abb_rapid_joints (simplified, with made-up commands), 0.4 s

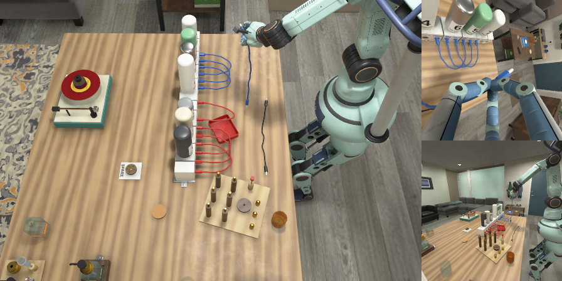R joints -6 -4 127 115 -51 -7, 410 -134 383, 34 -67 -66, -62 -69 38, 0, tips 0 -7 146, 4 2 141, -7 6 146. Torso joints 285. Base. Camera 541 971 1469, 0 -50 -87, -100 0 0
MoveAbsJ [-6.1,-3.8,126.7,114.6,-51.3,-6.9], v10, fine, tool0;
g_MoveTo 0.0;
Set_thumb [0.0,-7.2,145.6];
Set_index [3.8,1.6,141.1];
Set_middle [-7.5,6.1,145.8];
Set_torso [285.2];
Set_base [0.0,0.0,0.0];

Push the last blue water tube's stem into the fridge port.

MoveAbsJ [-6.1,-3.9,126.8,114.7,-51.4,-6.9], v50, fine, tool0;
Set_thumb [0.0,5.4,137.8];
Set_index [-2.2,-1.5,138.3];
Set_middle [7.6,-4.1,134.0];
Set_base [-7.4,-16.1,0.0];
